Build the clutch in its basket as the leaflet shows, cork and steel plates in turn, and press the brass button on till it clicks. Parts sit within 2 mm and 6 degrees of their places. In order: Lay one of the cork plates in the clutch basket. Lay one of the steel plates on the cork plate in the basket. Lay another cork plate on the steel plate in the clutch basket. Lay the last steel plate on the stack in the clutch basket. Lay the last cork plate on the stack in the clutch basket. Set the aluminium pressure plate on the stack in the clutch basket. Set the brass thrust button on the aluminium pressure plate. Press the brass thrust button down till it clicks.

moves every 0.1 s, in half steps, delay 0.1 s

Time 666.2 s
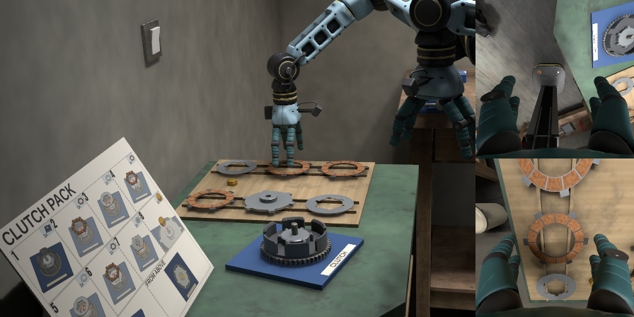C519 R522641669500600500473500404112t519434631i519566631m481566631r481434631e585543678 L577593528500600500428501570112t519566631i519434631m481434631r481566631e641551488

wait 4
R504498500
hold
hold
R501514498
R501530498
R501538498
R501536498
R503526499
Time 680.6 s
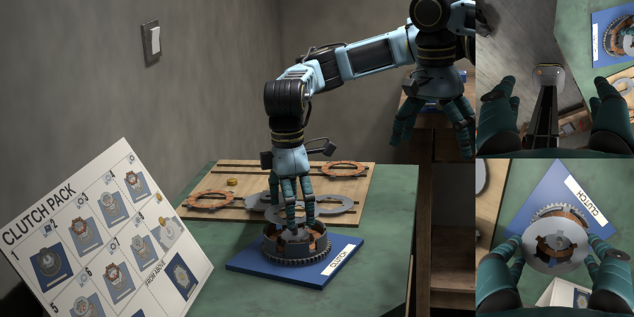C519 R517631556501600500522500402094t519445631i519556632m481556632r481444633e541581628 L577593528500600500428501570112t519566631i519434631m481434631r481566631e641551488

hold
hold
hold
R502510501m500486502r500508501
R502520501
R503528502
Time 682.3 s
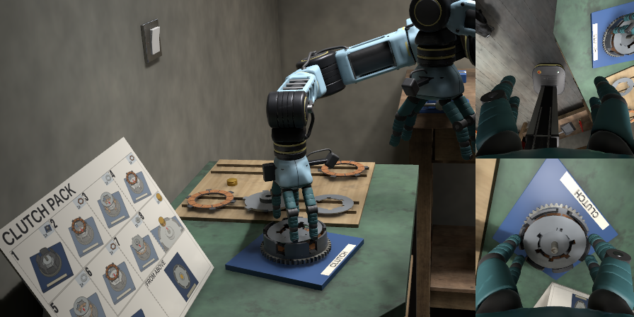C519 R518636554500600500522500403101t519442631i519559632m481559631r481441632e541582627 L577593528500600500428501570112t519566631i519434631m481434631r481566631e641551488

R515470536500516500500r500496500
R523468562500520500500i500502499m500501500r500498499
R535476591500522500500
R544484613500524500500
R549494628501524498500
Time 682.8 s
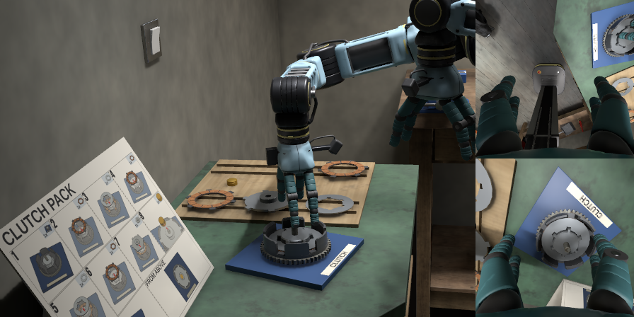C519 R521631562500600499512499401112t519434631i519565631m481566631r481434632e543579636 L577593528500600500428500570112t519566631i519434631m481434631r481566631e641551488

R552498635501524498500
R552502635501524498500
R554506636501524498500
R552510635501524498500e591398588
R552512635501526498500
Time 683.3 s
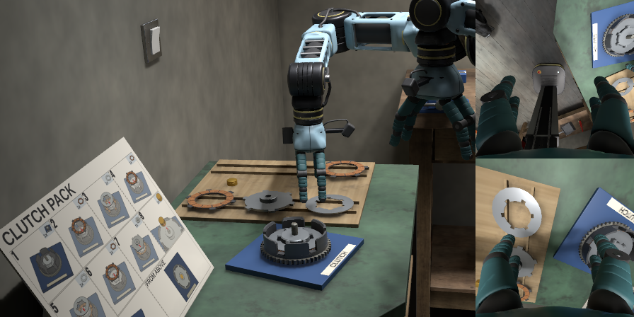C519 R530630589499600499495499400112t519434631i519566631m481566631r481434631e555562661 L577593528501600500428501570112t519566631i519434631m481434631r481566631e641551488

R552512635501526498500
R554514636501526498500
R552514635501524498500
R552514635501524498500
R551512632501524498500e608442516
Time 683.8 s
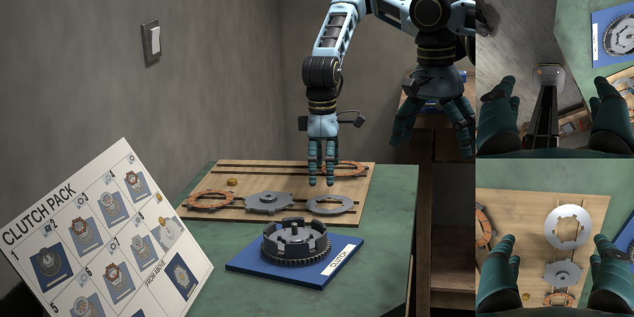C519 R540634617499600499477499403112t519434631i519566631m481566631r481434631e577542674 L577593528501600500428501570112t519566631i519434631m481434631r481566631e641551488

R551514632501526498500e603452509
R551516632501526498500e595462503
R550520631501526498500e583470500
R545522616503524499500e565480498
R538522597503524499500
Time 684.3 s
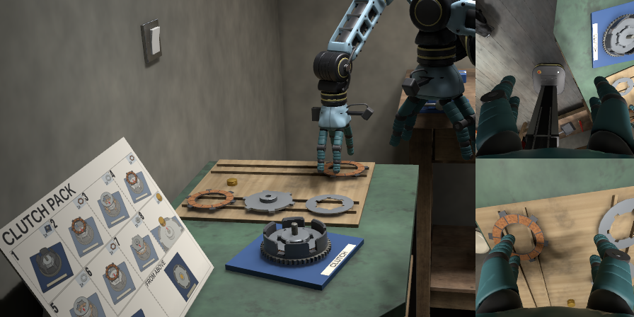C519 R550637644500600499460499408112t519434631i519566631m481566631r481434631e598531676 L577592528500600500428500570112t519566631i519434631m481434631r481566631e641552488

R529520570503520499500
R519514548503516499500
R512508526
hold
R504500505
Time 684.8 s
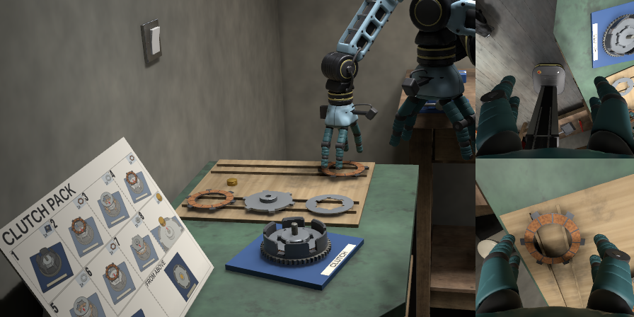C519 R555641658500600500449500414112t519434631i519566631m481566631r481434631e605530676 L577593528500600500428501570112t519566631i519434631m481434631r481566631e641552488

R503500502500500500500
hold
hold
R503498499
R501506498e483494497
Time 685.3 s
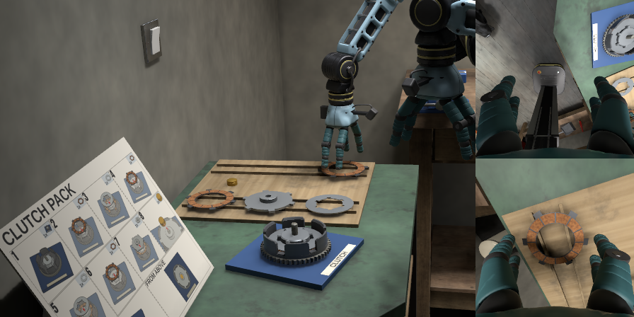C519 R555641659500600500448500415112t519434631i519566631m481566631r481434631e605530676 L577593528500600500428501570112t519566631i519434631m481434631r481566631e641552488

R502522497e461492494
R502534497500502500500e448496493
R503536499
R503530499
R503520502
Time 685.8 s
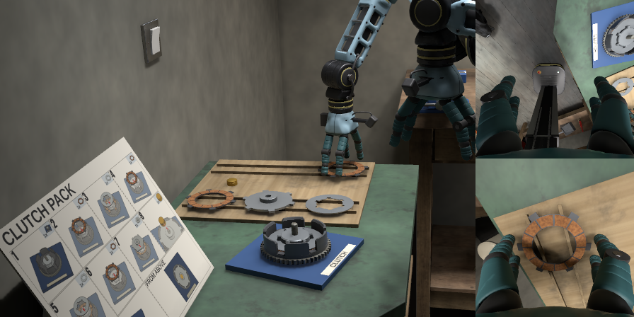C519 R555647659500600500447500415112t519434631i519566631m481566631r481434631e598529675 L577593528500600500428501570112t519566631i519434631m481434631r481566631e641552488

R503512499t500511500i500494500m500489500r500510500
R503506499
R503504499t500505500m500494500r500504500
Rt500502499i500495500m500497499r500504499
Rt500501500i500497501m500498500r500502500
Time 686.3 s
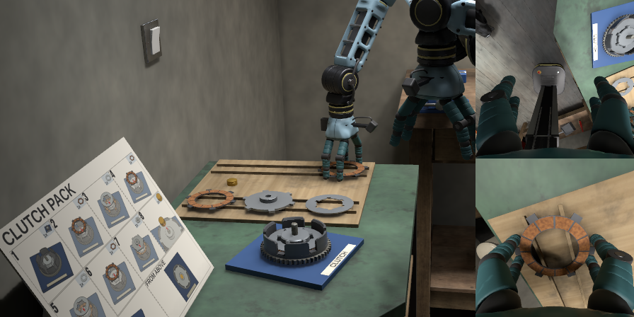C519 R555649659500600500447500415102t519442631i519560631m481558631r481442631e595531675 L577593528500600500428501570112t519566631i519434631m481434631r481566631e641552488

Rt500506501i500492502m500492502r500508502
Rt500509502i500488503m500487503r500513503
Rt500509502i500487503m500485503r500514503
R503494499500498500500i500488502
R503486499500494500500
R501470491500486500500
R497452479500478500500
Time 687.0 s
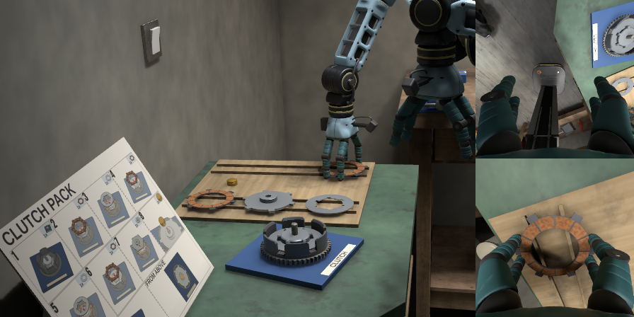C519 R555649659500600500448500415095t519445632i519556632m481556632r481444632e596530675 L577593528500600500428501570112t519566631i519434631m481434631r481566631e641552488

R485440453500470500500
R473438419500468500500
R462448391500466500500e468504499
R456464371500466500500e440522502
R452476363497466501500e418538502
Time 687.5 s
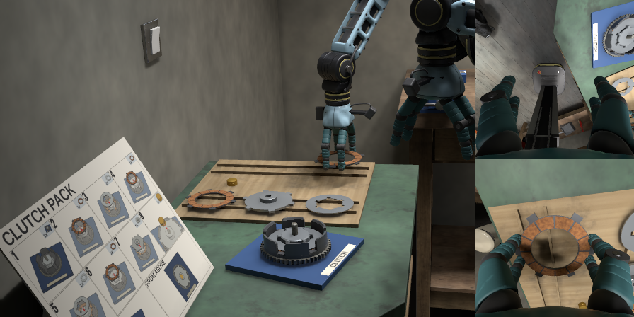C519 R551638648501600501465501406095t519445632i519556632m481556632r481444632e597527673 L577592528500600500428501570112t519566631i519434631m481434631r481566631e641552488

R451482360497466501500e402550497
R452482359497466501500e394562492
R453484357499466502500e388574483
R453484357499466502500e386590475
R453484357499466502500
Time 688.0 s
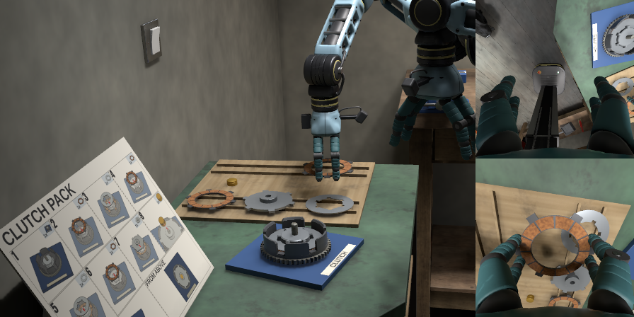C519 R541634620501600501489501401095t519445632i519556632m481556632r481444632e577537672 L577593528500600500428501570112t519566631i519434631m481434631r481566631e641551488

R452484359497466501500
R452486359496466502500
R452490359496466502500
R452492359498466503500
R454494360499466502500
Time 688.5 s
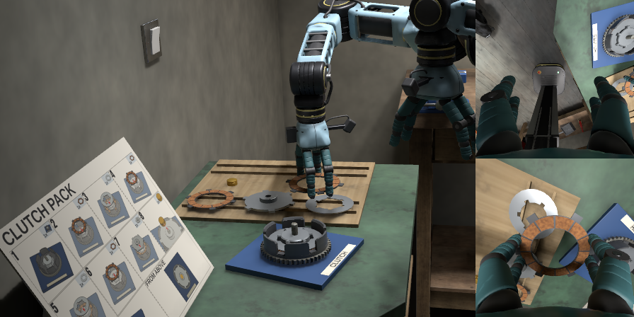C519 R530631591501600500514500401095t519445632i519556632m481556632r481444632e555561661 L577593528500600500428501570112t519566631i519434631m481434631r481566631e641551488

R455498358499466502500
R459500367499464502500
R463500382500464504500
R471500408500468504500
R481500436500474504500
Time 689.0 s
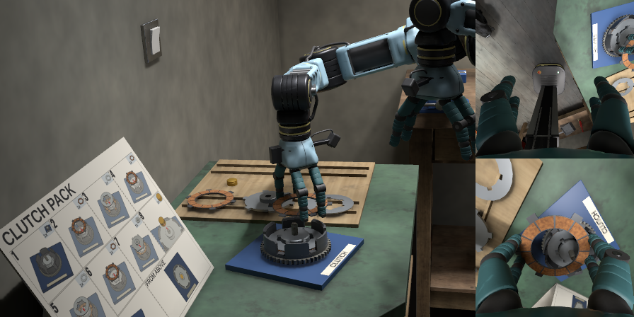C519 R521631563502600500538499407095t519445632i519556632m481556632r481444632e543583635 L577593528500600500428501570112t519566631i519434631m481434631r481566631e641551488

R489500462499482502500
hold
R499498494499496502500
R501498498
hold
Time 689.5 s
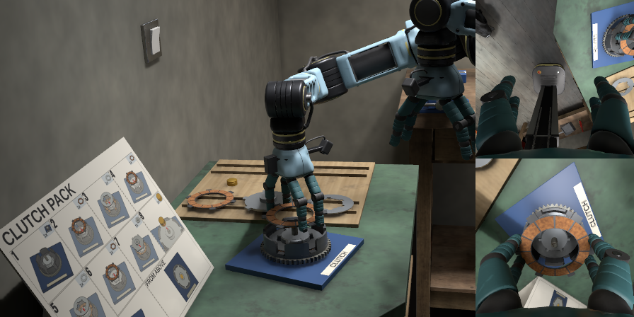C519 R518631554501600500549500413095t519445632i519556632m481556632r481444632e542585626 L577593528500600500428501570112t519566631i519434631m481434631r481566631e641551488

hold
R502510501
R502522501
R502528501
R502526501
R503518499
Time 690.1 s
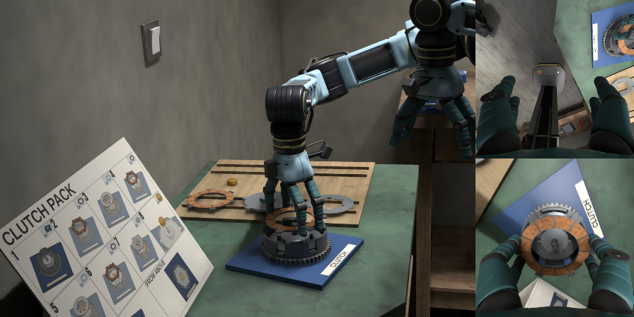C519 R518634554501600500549500413095t519445632i519556632m481556632r481444632e542586626 L577593528500600500428501570112t519566631i519434631m481434631r481566631e641551488

R504510500
hold
Rt499506501i500492502m500489502r500510502
R502496501t500502501i500497501m500496501r500503501
R502494501t500499500i500501500m500501500r500499500
R502492501t500497500i500503500m500503500r500497500
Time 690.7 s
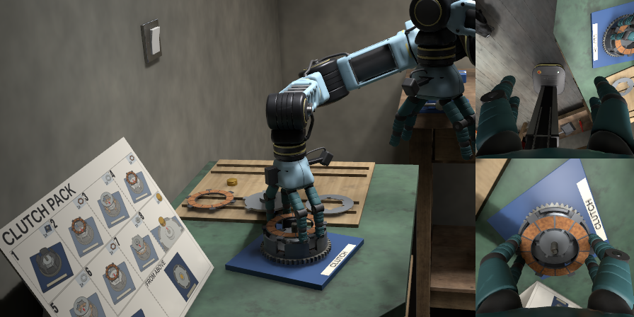C519 R518637554501600500549500413096t519445632i519557632m481557632r481444632e543587626 L577593528500600500428501570112t519566631i519434631m481434631r481566631e641551488

R504490500t500495500i500505500m500505500r500495500
R507482504500504500500t500491500i500508500m500508500r500492500
R509476513500506500500i500506499
R516470531500512500500m500504499r500496499
R526470552500514500500t499499499
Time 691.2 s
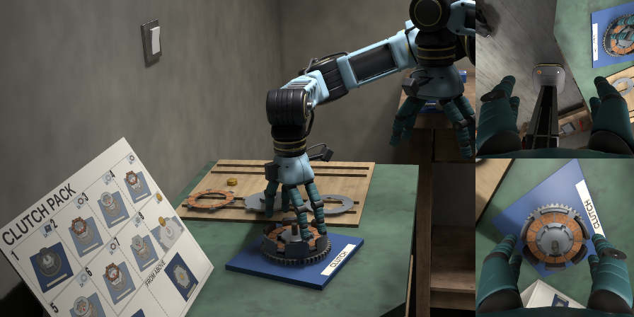C519 R518634555501600500548500412112t519435632i519564632m481565632r481436632e542586627 L577593528500600500428501570112t519566631i519434631m481434631r481566631e641551488

R538476578500516500500i500501499r500499499
R546484600500518500500
R551494613501518498500i500501500
R554504617501518498500
R557516616501518498500
